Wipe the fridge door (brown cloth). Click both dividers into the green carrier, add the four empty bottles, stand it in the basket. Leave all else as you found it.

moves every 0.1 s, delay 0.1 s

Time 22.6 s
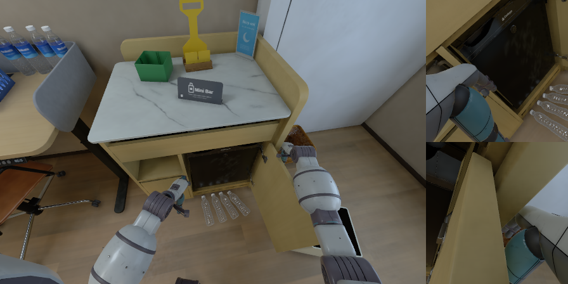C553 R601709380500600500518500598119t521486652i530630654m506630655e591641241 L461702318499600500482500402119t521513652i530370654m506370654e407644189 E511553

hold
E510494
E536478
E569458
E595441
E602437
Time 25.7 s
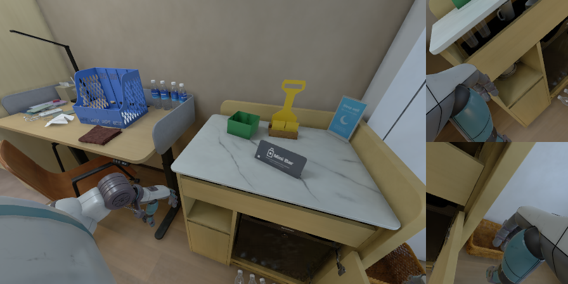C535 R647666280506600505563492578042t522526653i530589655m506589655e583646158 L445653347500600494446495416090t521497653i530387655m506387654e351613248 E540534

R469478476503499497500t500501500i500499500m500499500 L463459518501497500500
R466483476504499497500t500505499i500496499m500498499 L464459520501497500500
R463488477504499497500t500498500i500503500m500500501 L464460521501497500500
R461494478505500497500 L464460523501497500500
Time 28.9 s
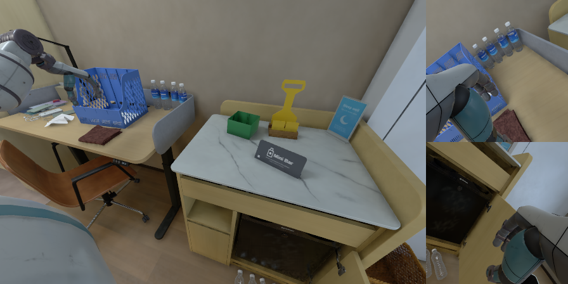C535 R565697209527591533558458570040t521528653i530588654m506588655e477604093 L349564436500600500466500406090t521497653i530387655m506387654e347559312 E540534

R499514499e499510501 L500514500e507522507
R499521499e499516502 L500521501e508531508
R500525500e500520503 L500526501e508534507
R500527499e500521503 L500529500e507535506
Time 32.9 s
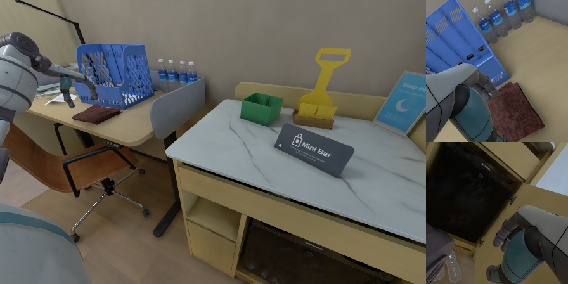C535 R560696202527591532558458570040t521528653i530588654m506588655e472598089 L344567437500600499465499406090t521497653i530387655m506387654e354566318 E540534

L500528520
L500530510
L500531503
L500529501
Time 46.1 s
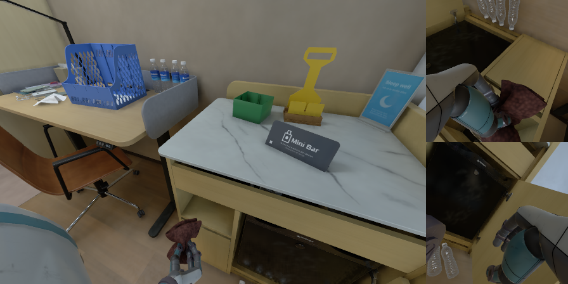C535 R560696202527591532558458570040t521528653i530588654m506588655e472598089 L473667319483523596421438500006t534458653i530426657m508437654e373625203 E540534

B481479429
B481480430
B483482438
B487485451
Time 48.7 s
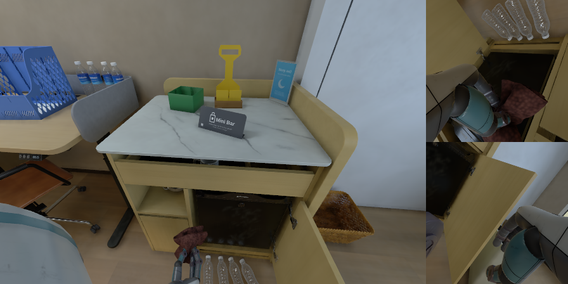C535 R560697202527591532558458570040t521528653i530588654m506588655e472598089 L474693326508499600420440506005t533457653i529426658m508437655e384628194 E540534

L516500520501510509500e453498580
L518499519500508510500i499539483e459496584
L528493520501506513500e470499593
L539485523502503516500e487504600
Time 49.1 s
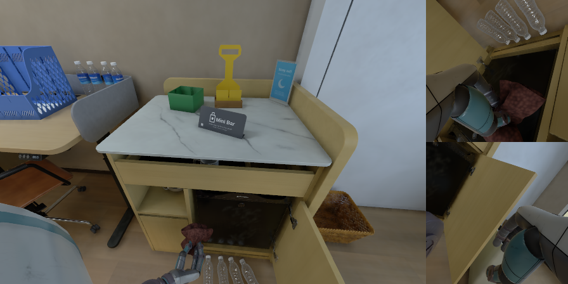C535 R560697202527591532558458570040t521528653i530588654m506588655e472598089 L480695333524498597428432516004t534456653i529425658m508437654e371629219 E540534

L545481524505498518500e512516582
L544482525508495516500t493460482e535527550
L535487527508494511500e539528527
L522492531506496506500e530520520
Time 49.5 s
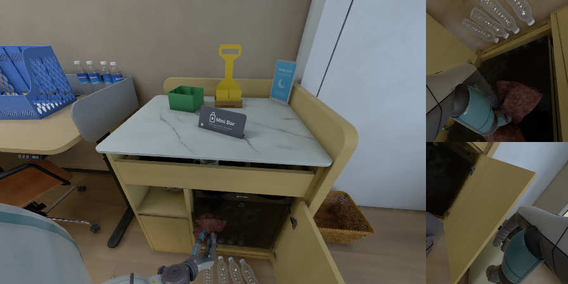C535 R560697202527591532558458570040t521528653i530588654m506588655e472598089 L496689343523496597445417509003t535456653i529426658m508439654e374635248 E540534

L510497532503498502500t492460481e518510521
L505499529t492459481m499511494e509504521
L502499519e504500516
Li499539483e501499508
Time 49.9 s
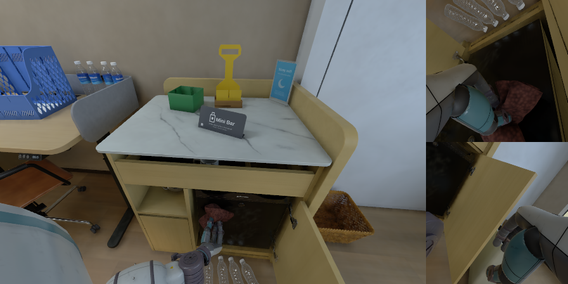C535 R560696202527591532558458570040t521528653i530588654m506588655e472598089 L502687355519491598449414502002t536456653i528426658m507440653e383641257 E540534

Li499540483
Lt492458481
Lm503508495
L500500500500499501500
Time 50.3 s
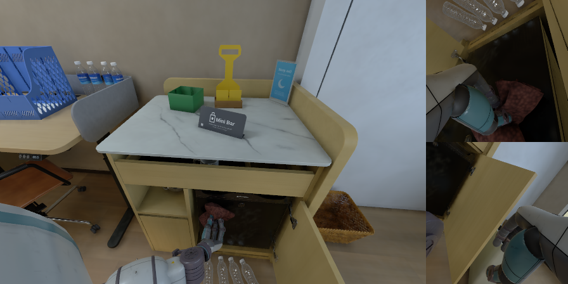C535 R560697202527591532558458570040t521528653i530588654m506588655e472598089 L502687357519491598449414502001t536457654i530428657m504443652e383641259 E540534

Lt492456480m502509496
L500500500m499509495
hold
hold
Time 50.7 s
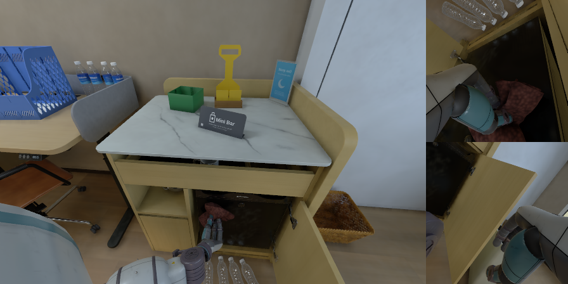C535 R560697202527591532558458570040t521528653i530588654m506588655e472598089 L502687357518492598450414502001t537457654i530428657m507444652e383641258 E540534

L500500502
L500500504
L501500506
L501500507
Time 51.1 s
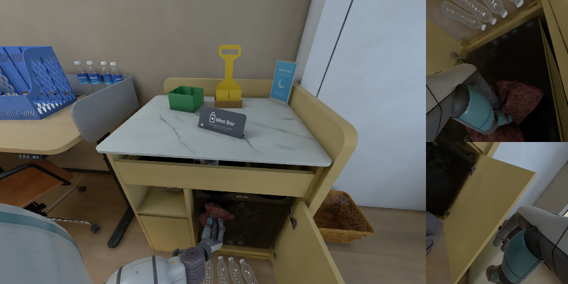C535 R560697202527591532558458570040t521528653i530588654m506588655e472598089 L502687358518491598450414502000t537457654i530428657m505445651e383641259 E540534

L501500507
L500500507
L500500507
L500500508
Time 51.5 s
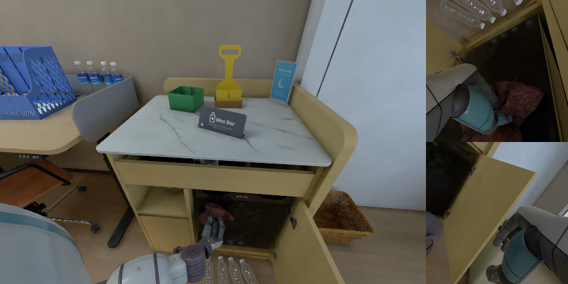C535 R560697202527591532558458570040t521528653i530588654m506588655e472598089 L502687360518491598450414502000t537457654i530428657m505446651e384641261 E540534

L500500499
hold
L500500500
hold
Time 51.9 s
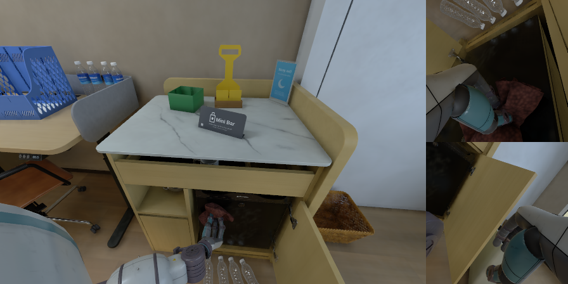C535 R560697202527591532558458570040t521528653i530588654m506588655e472598089 L502687360518492598450414502000t537457654i530428657m505446651e384641260 E540534

hold
hold
L515494504
L531488506
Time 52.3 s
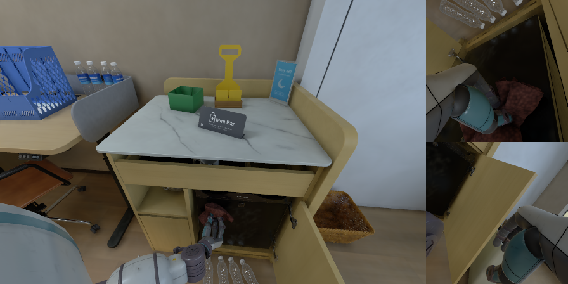C535 R560697202527591532558458570040t521528653i530588654m506588655e472598089 L502687360518492598450414502000t537457654i530428657m505446651e384641260 E540534

L542483506
L543483504
L543483504
L539488504
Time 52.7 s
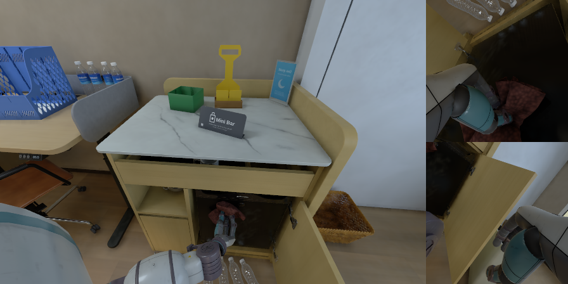C535 R560697202527591532558458570040t521528653i530588654m506588655e472598090 L518681360518492598450414502000t537457654i530428657m505446651e394646265 E540534

L526510505
L512534506m502506497
L503551507
L500555507
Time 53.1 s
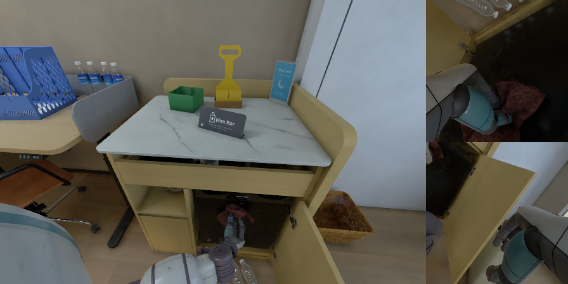C535 R560697203527591532558458570040t521528653i530588654m506588655e472598090 L526688360518491598449414501000t537457654i530428657m506446651e404651264 E540534

L499556507m501507496
L499555507
L499555507
L499555507
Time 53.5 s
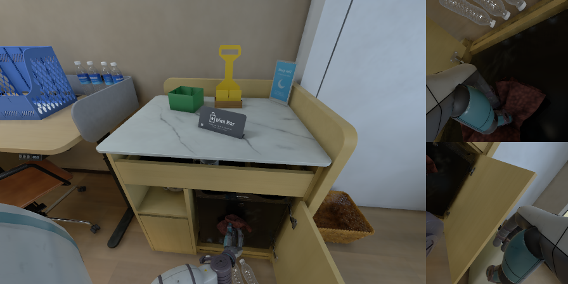C535 R560697202527591532558458570040t521528653i530588654m506588655e472598090 L526710359518491598449414501000t537457654i530428657m505446651e411654258 E540534

L499555507
L500551507
L500534506
L500515507
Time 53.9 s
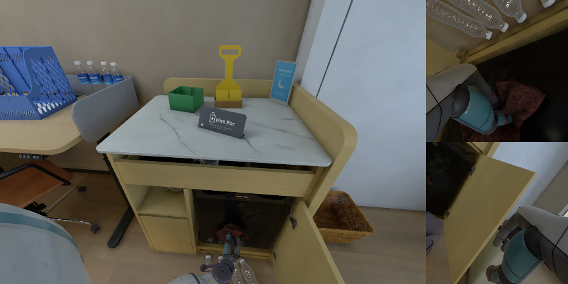C535 R560697202527591532558458570040t521528653i530588654m506588655e472598090 L526730359518491598449414501000t537457654i530428657m505446651e422657253 E540534

hold
hold
L499500507
L499501507
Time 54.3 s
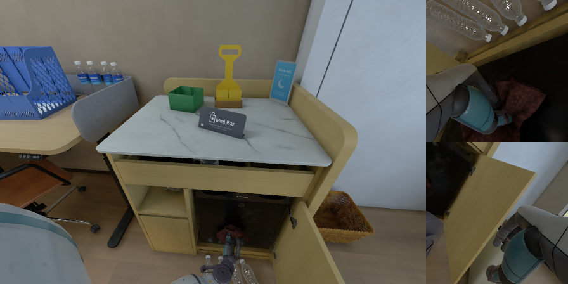C535 R560697202527591532558458570040t521528653i530588654m506588655e472598090 L526732359518491598450414502000t537457654i530428657m505446651e424657253 E540534

L499515507e504500515
L499535508e514501523
L499550509e524501527
L499555508
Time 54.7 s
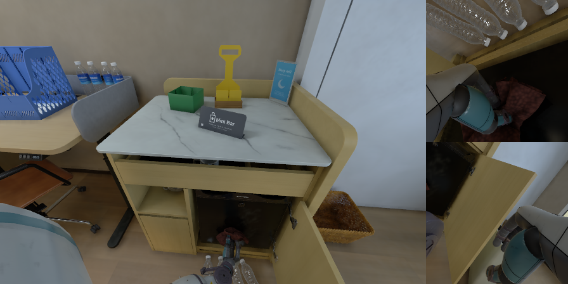C535 R560697202527591532558458570040t521528653i530588654m506588655e472598090 L526741359518491598449414501000t537457654i530428657m505446651e426657256 E540534

L500555508
L500554508
L508538508
L520518507
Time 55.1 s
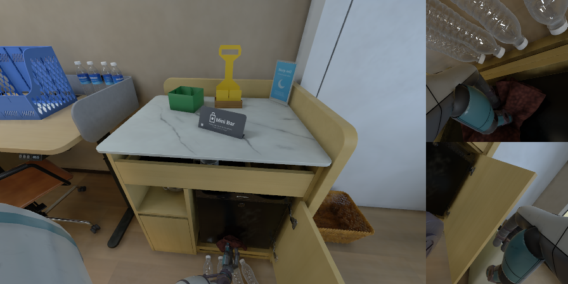C535 R560697202527591532558458570040t521528653i530588654m506588655e472598090 L526762359519490598449414501000t537457654i530428657m505446651e440657267 E540534

L531504505
L535498506
L528485506
L516466507
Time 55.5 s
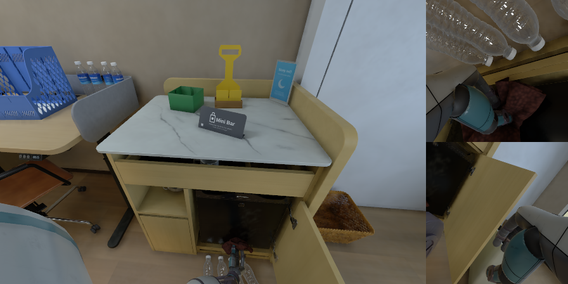C535 R560697202527591532558458570040t521528653i530588654m506588655e472598090 L537765358518491598450414502000t537457654i530428657m505446651e454656271 E540534

L505451508
L501443509e460504477
L500441510e459499496
L501442509e460496510
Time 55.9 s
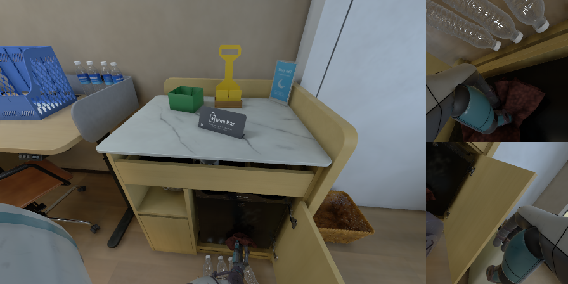C535 R560697202527591533558458570040t521528653i530588654m506588655e472598090 L539747358518493598450414503000t537457654i530428657m505446651e443658261 E540534

L501442509e466495511
L501442509e472496507
L501442508e475495507
L501442509
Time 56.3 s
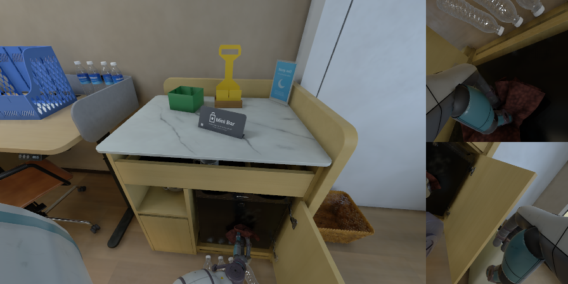C535 R560697202527591532558458570040t521528653i530588654m506588655e472598089 L539725358519493598450414504000t537457654i530428657m505446651e428657262 E540534

L501442509
L501442508
L501442508
L501442509
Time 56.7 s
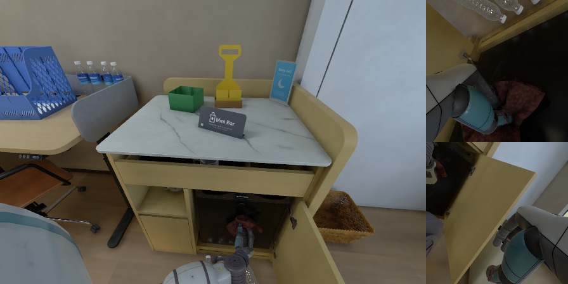C535 R560697202527591532558458570040t521528653i530588654m506588655e472598089 L539704358519493598450413503000t537457654i530428657m505446651e419655265 E540534

L501442509
L501442508
L508452508
L520471507
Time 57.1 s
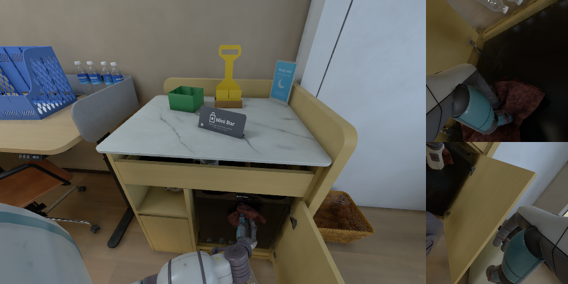C535 R560697202527591532558458570040t521528653i530588654m506588655e472598090 L540682358519493598450414503000t537457654i530428657m505446651e414653270 E540534

L530485506
L535491505
L528505506
L516528507
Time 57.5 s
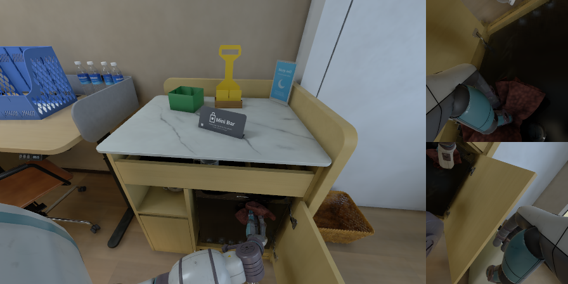C535 R560697202527591532558458570040t521528653i530588654m506588655e472598090 L551677357518492598450414502000t537457654i530428657m505446651e423654272 E540534

L505548508
L500556508
L499557508
L498557509
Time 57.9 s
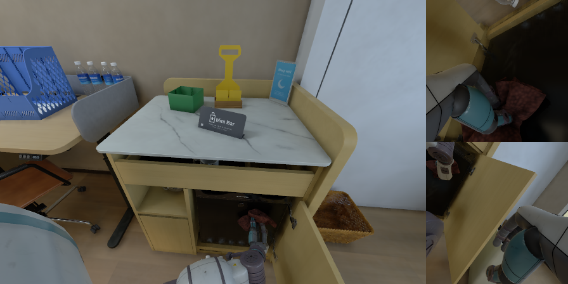C535 R560697203527591532558458570040t521528653i530588654m506588655e472598090 L553694357518491598449414501000t537457654i530428657m505447651e429656269 E540534

L498557508
L499557509
L499557508e516499515
L499557509e518498520
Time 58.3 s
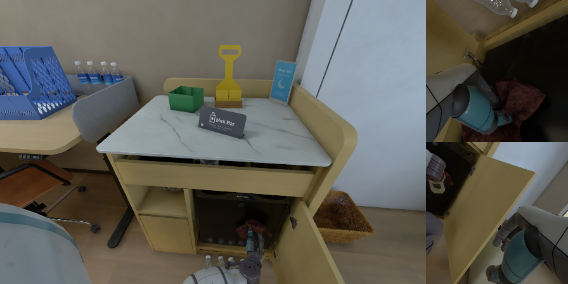C535 R560697202527591532558458570040t521528653i530588654m506588655e472598090 L553717357518491598449414501000t537457654i530428657m505447651e435657265 E540534

L498556510e522498517
L498557509
L499555509
L499556509
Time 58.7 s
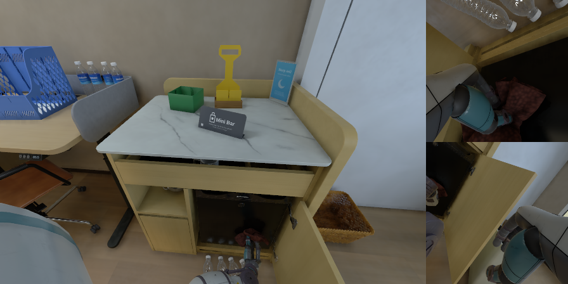C535 R560697202527591532558458570040t521528653i530588654m506588655e472598090 L553739357518490598449414501000t537457654i530428657m505447651e444657269 E540534

L499552509
L499545509
L499539509
L499530509
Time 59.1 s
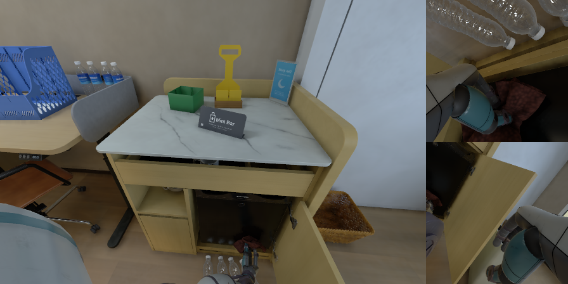C535 R560697202527591532558458570040t521528653i530588654m506588655e472598090 L553758357518490598449414501000t537457654i530428657m505447651e461655273 E540534

L499516510
hold
hold
hold
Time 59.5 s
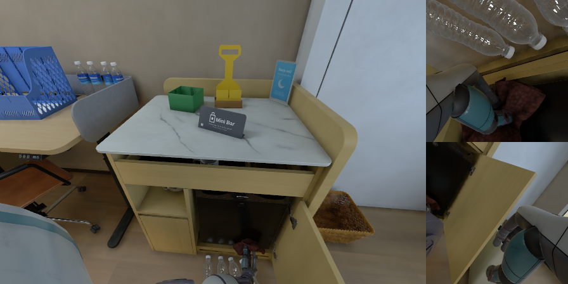C535 R560697202527591532558458570040t521528653i530588654m506588655e472598090 L553764357519491598449414502000t537457654i530428657m505447651e472653276 E540534

hold
R520488505500499505500m500498499 L499493502
R539476511499498509500t500504500i500497500m500495499 L499485496
R551469516499497511500i500496500 L497478492501500501500
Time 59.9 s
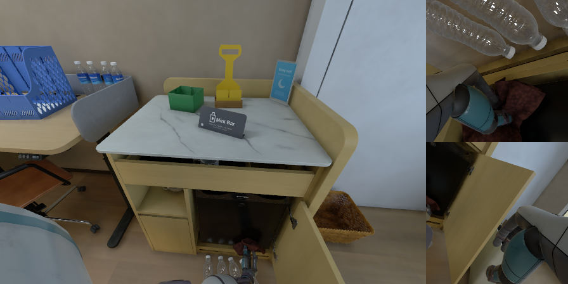C535 R565694203523592533559460570039t522528653i530588654m506587654e476598087 L553763356518492598450414502000t537457654i530428657m505446651e471653275 E540534

R549469516499497511500t500504500m500497500 L497475489
R547468519499497510500t500503500 L491471491501500500500
R544467522499497509500t501514497i500492498m500496499 L488467495
R542467525499497508500t500501500i500499500m500500501 L485464498
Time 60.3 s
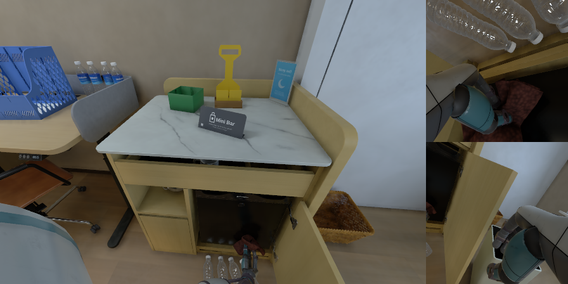C535 R583682210507595531561471573031t522532653i530584654m506583654e513601076 L550752353518492598450413502000t537457654i530428657m505446651e454657269 E540534

R540466527498497507500t500507498i500495499m500497499 L485463499
R537465530498498505500t499494502i500503502m500502501 L485464499
R533465532499498504500i500502501 L485464499
R530464534499498504500 L484464499
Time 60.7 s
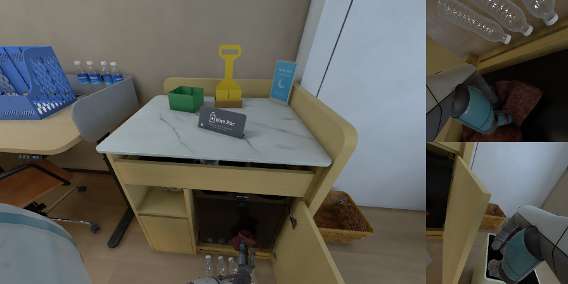C535 R598668221497596529561478576024t522537652i530581654m506582654e547600077 L544738352518492598450413502000t537457654i530428657m505446651e437658264 E540534

R528463535499498503500 L484464498501499499500
R525462536499499502500t500499500 L484466494499498498500
R522461536499499502500 L482468490498497497500
R520459535 L481471484497495495500
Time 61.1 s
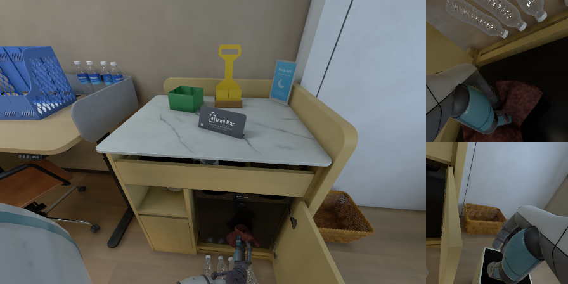C535 R609653235493596528560482578029t521533653i530583655m506583655e572600085 L537724351516493598449414503000t537457654i530428657m505446651e424656261 E540534

R519457534500498501500e553491528 L480473480496494493500
R516456533e550488528 L481475477494493492500
R515454532501499501500 L481477476494492492500t492455479
R512453530501499501500 L481477475494492491500e480495477
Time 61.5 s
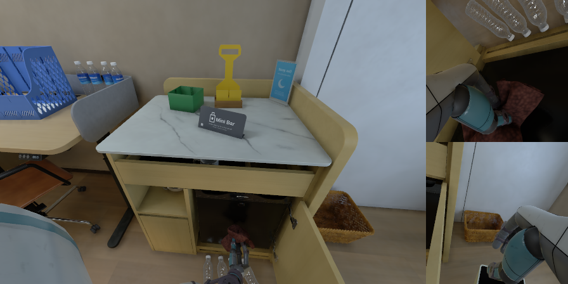C535 R616636249491596527559483579029t521533653i530583655m506583655e593598097 L529713342508500600441420505000t536457654i530428657m505446651e413655254 E540534

R510452528500499501500 L481478475494492491500i497539483
R508452526500499501500 L481478477494492492500
R507453524e528498533 L482479478493492492500
R506454521500500501500e523504534 L482480478494493492500
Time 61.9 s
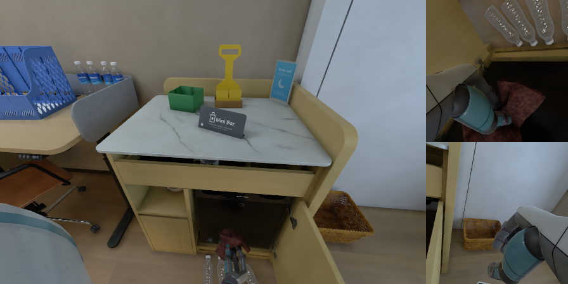C535 R620616260489596527558484580030t521533653i530583655m506583655e610592109 L521704332498509600431428505000t535458655i530429657m505446651e405652245 E540534

R504455520499500501500e524502536 L483480479494493493500
R503456519498500500500 L484481480495493493500
R502457519498500499500 L485480482495493493500
R502457518498500499500 L484481482494493493500
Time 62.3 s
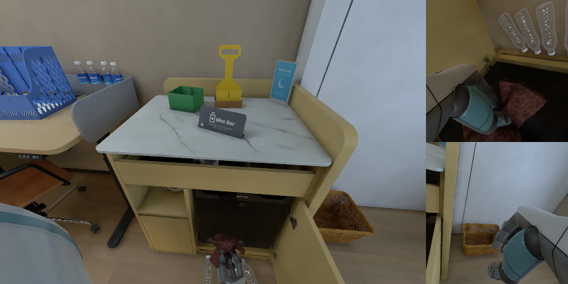C535 R621598268489596525558486580030t521533653i530583655m506583655e620592124 L514697324490518598424436504000t534458655i530429657m505446651e398649236 E540534

R501458517497501499500 L485480483494492492500
R501459517497501499500 L485480484494491492500
R500459517496501499500 L487481485494491492500
R500458518496501499500 L489483486494491493500t495453478
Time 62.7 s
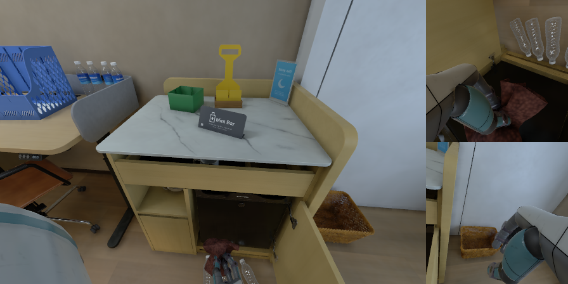C535 R622581275490597521559488580030t521533653i530583655m506583655e629590141 L507689317482529594417445501001t533459655i531429657m505446651e394646227 E540534

R499457519495501498500 L491484486493490492500
R499456520494501498500 L490481485493489492500e496495488
R499454521494502497500 L487477483492489492500e489493497
R499451523493502497500 L484473484492489491500e489492493
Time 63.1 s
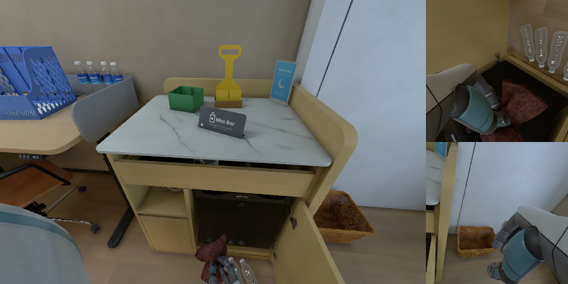C535 R622564282493599514560493579030t521533653i530583655m506583655e637584163 L503682311473540588412454494001t532459655i531429657m505446651e393644219 E540534

R498449524493503496500 L483469486491489491500e495492481
R498450524492503497500 L484468489491489492500e496495487
R498454522493503497500 L487469492492489493500e494498502
R498462520494502497500e505455535 L489474494494490494500e496500504
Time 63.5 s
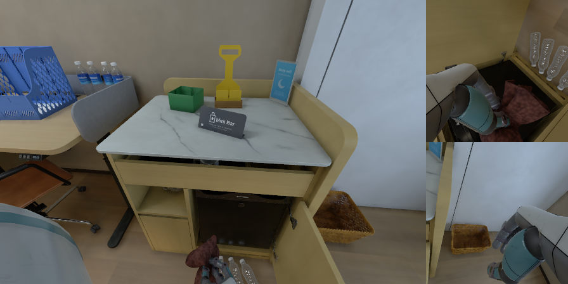C535 R621544291497600504563499577030t521533653i530583655m506583655e642570189 L496671305467554577408464486001t531459655i531430657m505445652e390641215 E540534

R499477512e504466514 L493484497497494496500
hold
R501500498500500500500 L500499500500499500500
hold
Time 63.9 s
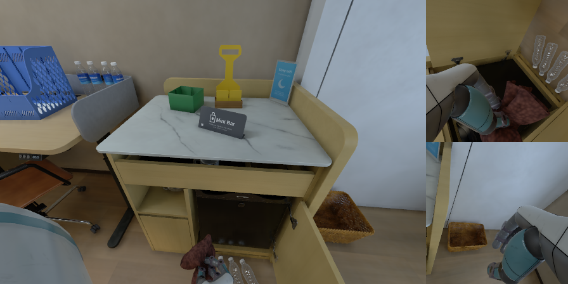C535 R621535295500600500564500577030t521533653i530583655m506583655e644557199 L494666303465559573407468481001t530459655i531430657m505445652e388640216 E540534

hold
hold
hold
hold
